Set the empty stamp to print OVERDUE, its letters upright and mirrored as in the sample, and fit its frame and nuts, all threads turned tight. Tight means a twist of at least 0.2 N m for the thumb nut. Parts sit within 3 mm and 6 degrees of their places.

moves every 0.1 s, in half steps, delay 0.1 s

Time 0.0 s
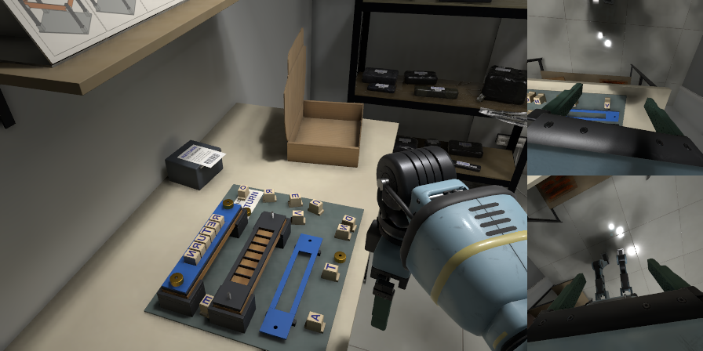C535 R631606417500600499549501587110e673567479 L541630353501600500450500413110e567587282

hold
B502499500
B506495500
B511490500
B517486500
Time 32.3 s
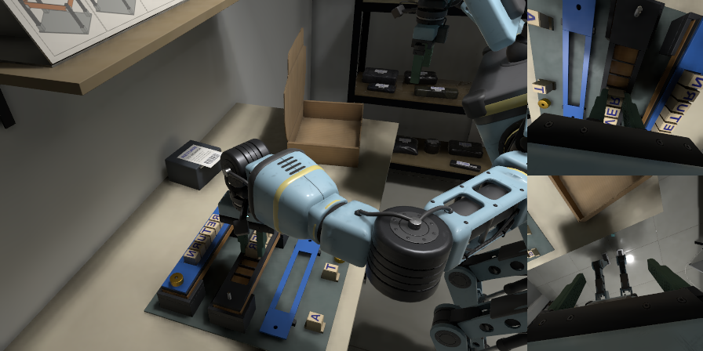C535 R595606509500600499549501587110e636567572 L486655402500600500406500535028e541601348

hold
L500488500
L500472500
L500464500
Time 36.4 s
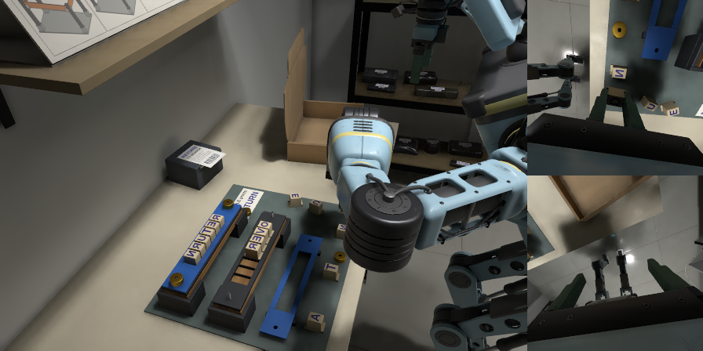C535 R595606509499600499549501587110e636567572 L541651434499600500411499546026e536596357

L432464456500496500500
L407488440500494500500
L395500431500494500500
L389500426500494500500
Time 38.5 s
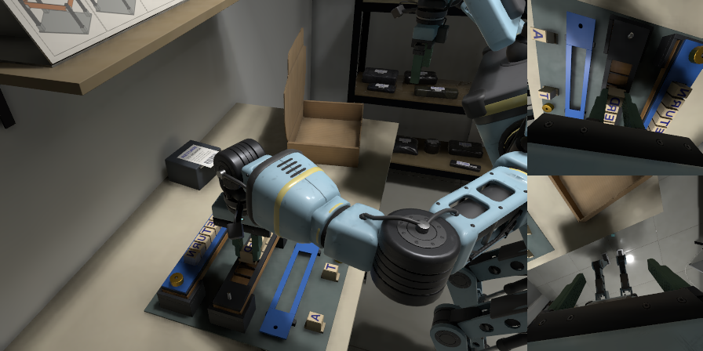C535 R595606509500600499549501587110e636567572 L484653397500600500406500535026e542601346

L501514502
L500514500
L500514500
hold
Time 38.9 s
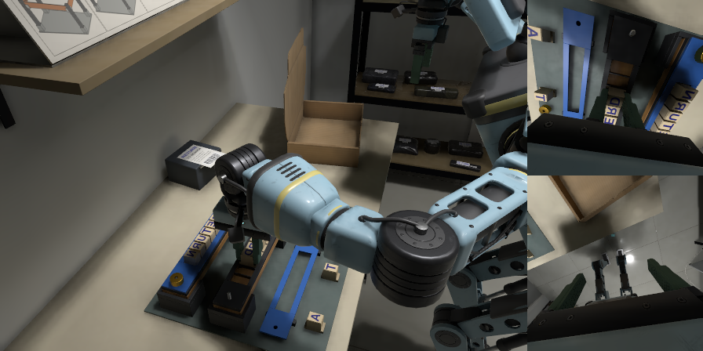C535 R595606509500600499549501587110e636567572 L484656397500600500406500535026e542601346

hold
hold
L500502500502502499510
hold
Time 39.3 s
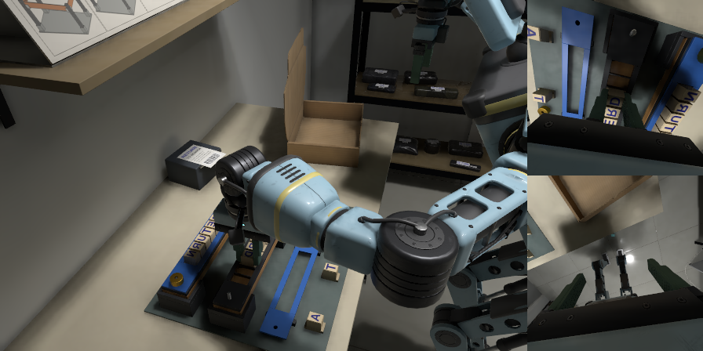C535 R595606509500600499549501587110e636567572 L484656397500600500406500535026e542601346

L500502500500500500500
hold
L500490500
L500472500
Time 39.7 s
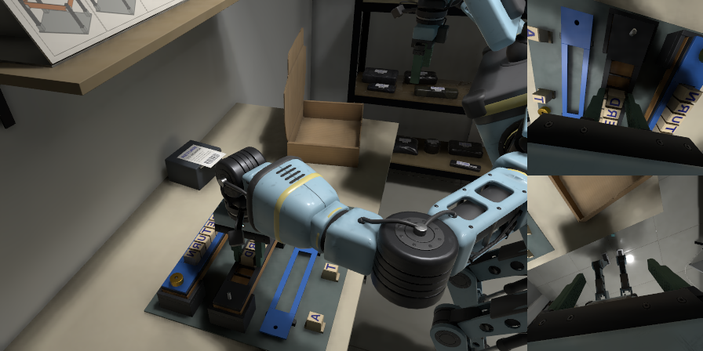C535 R595606509500600499549501587110e636567572 L484656397500600500406500535036e542601346

L500462500
Re499500498 L500464500e499484502
L504474507500490500504
L510488516500474500500
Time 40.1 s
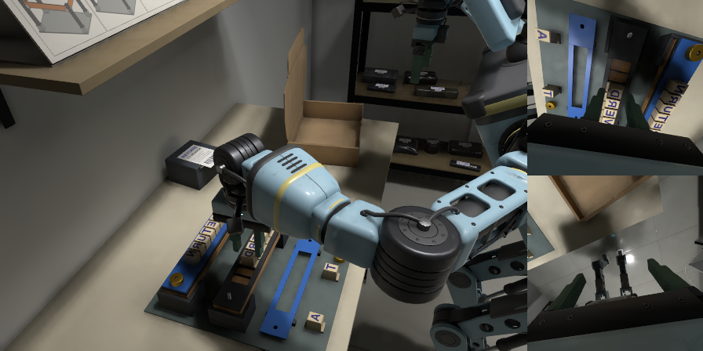C535 R595606509500600499549501587110e636567571 L485648398500600500405500532040e542599346

L523498531500454500500
L535500547500430500500
L542500555500416500500
L542500557501414498500e490494517
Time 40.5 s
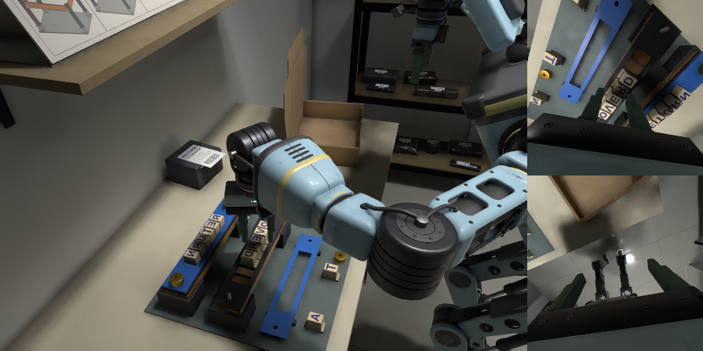C535 R595606509500600499549501587110e636567571 L490648405499600500400499492040e541599347

L542500557501414498500e491490519
L543502559502412499500e489492520
L543502559500410500500e486492524
L543498559500408500500
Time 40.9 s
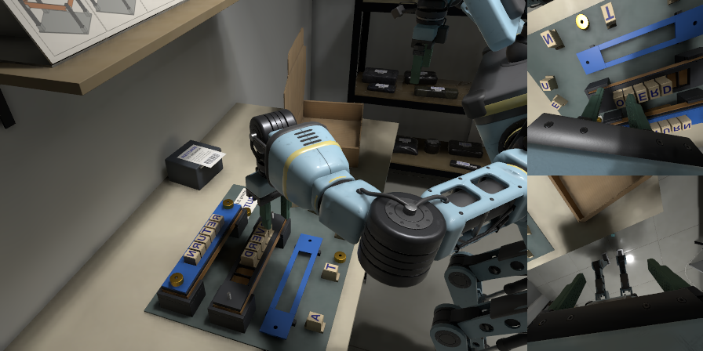C535 R595606509500600499549501587110e636567571 L501648420500600500432500426040e538597353

L545500559502408499500
L545502559502408499500
L543500559502410499500e483488538
L543502561502410499500
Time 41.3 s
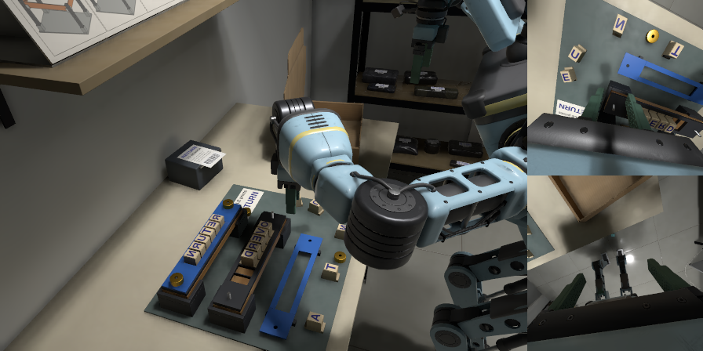C535 R595606509500600499549501587110e636567571 L511648433500600500494500400040e534595360

L543508561502408499500
L542518557500410500500
L539538554500416500500e483504546
L536560550502422499500e485508543
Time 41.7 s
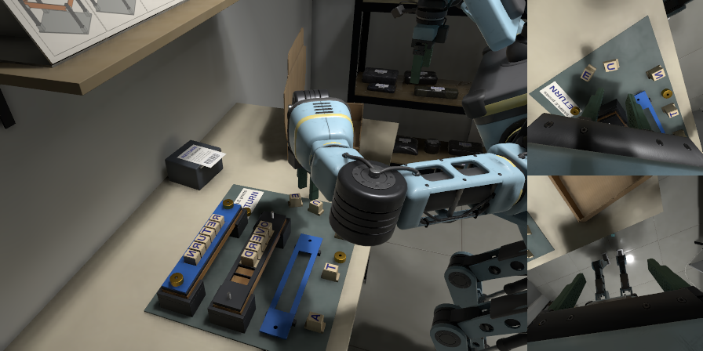C535 R595606509500600499549501587110e636567571 L520653446499600499558500418040e530595370

L526556535502446499500e490512532
L513536517502472499500e494512518
L506516507502488499500e498512507
Le499508498
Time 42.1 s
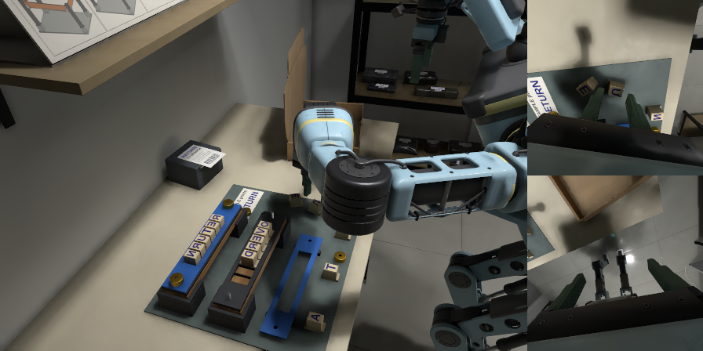C535 R595606509500600499549501587110e636567571 L524661451500600500578500437040e528597375

hold
hold
L500508500
L500518500
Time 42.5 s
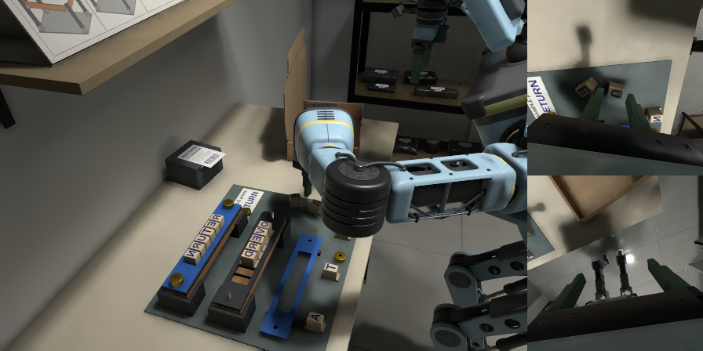C535 R595606509500600499549501587110e636567571 L524662451500600500578500437040e528598375

L500526500
L500526500
L500520500
L500512500
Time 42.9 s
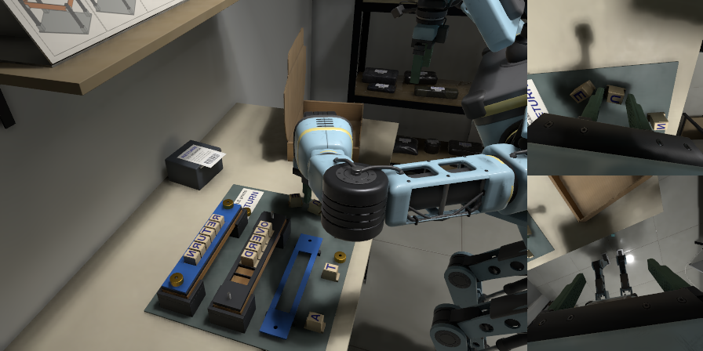C535 R595606509500600499549501587110e636567571 L524667451500600500578500437040e528601375

hold
L500502500500500500482
hold
hold
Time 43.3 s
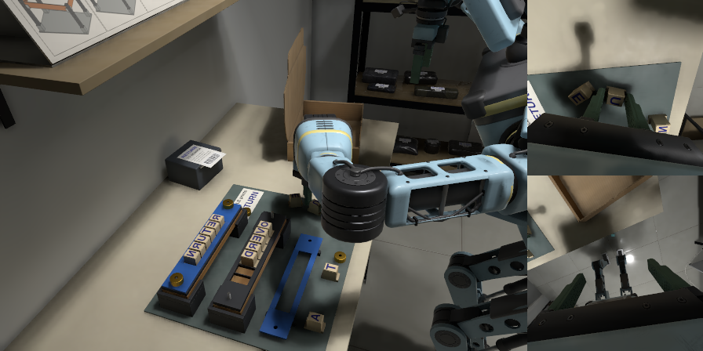C535 R595606509500600499549501587110e636567571 L524668451500600500578500437029e528601375

hold
L500496500
L499482498
L497462495500506500500
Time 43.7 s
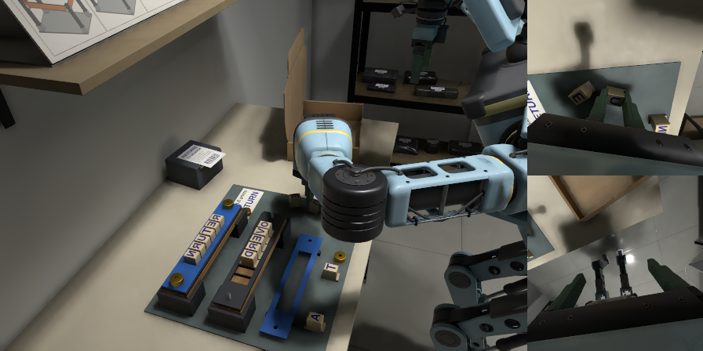C535 R595606509500600499549501587110e636567571 L524666451500600500578500437026e528600375

L487430481498526501500e507466480
L474408465498548501500e514458467
L466418449500568500500e519472454
L459440439499582498500e520490449
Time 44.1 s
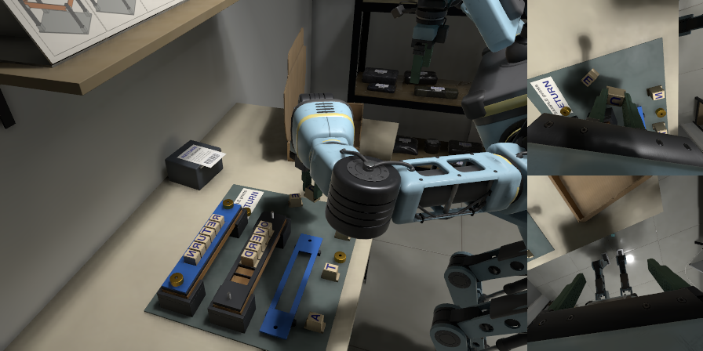C535 R595606509499600499549501587110e636567571 L519650444500600500553500415026e531594368

L453464434498588499500e520496451
L454484436498590501500
L454496436500590500500
L454500436500590500500
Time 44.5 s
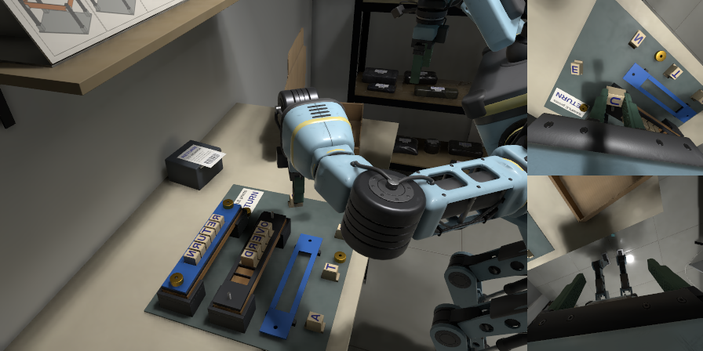C535 R595606509500600499549501587110e636567571 L510645431500600500496500400026e534594360

L456502437498588501500
L457500439499586502500
L457500439501586502500e518504473
L456500437500588500500e516502475
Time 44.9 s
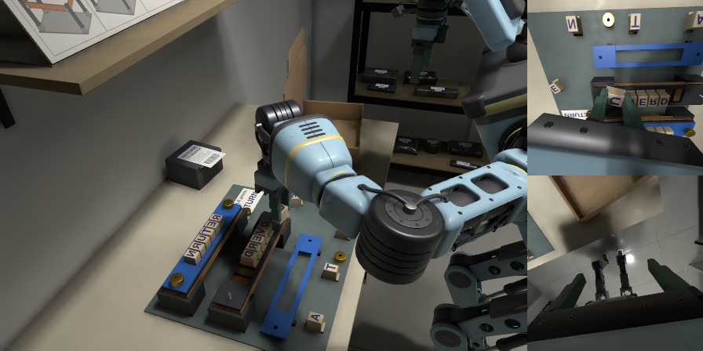C535 R595606509500600499549501587110e636567571 L499645415500600500429500429026e539597350

L454500438498586501500e513504480
L454500438498586501500e512506482
L457500439498586501500e512502484
L457500439501586502500
